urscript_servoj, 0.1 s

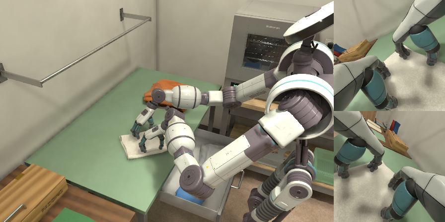R joints 53 15 -40 69 57 -64 -36, 788 5 830, 1 2 -100, 48 88 2, 71, tips 22 12 153, 30 104 155, 6 104 155. L joints 51 27 -62 98 9 -95 89, 683 94 827, 1 1 -100, -83 -56 -2, 71, tips 21 -12 153, 29 -104 155, 6 -104 155. Torso joints 550. Base. Camera 107 1175 1938, 34 -75 -57, -91 -42 1
servoj([0.9258, 0.2533, -0.6938, 1.1986, 0.9874, -1.1158, -0.6338]) # right
rq_move(102) # right
set_thumb([0.022, 0.012, 0.153]) # right
set_index([0.030, 0.104, 0.155]) # right
set_middle([0.006, 0.104, 0.155]) # right
servoj([0.8872, 0.4776, -1.0821, 1.7109, 0.1577, -1.6553, 1.5458]) # left
rq_move(102) # left
set_thumb([0.021, -0.012, 0.153]) # left
set_index([0.029, -0.104, 0.155]) # left
set_middle([0.006, -0.104, 0.155]) # left
set_torso([0.550])
set_base([0.000, 0.000, 0.0000])

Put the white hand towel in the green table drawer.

servoj([0.9250, 0.2503, -0.6941, 1.1891, 0.9878, -1.1098, -0.6410]) # right
rq_move(101) # right
set_thumb([0.021, 0.012, 0.153]) # right
servoj([0.8852, 0.4764, -1.0825, 1.7049, 0.1557, -1.6489, 1.5461]) # left
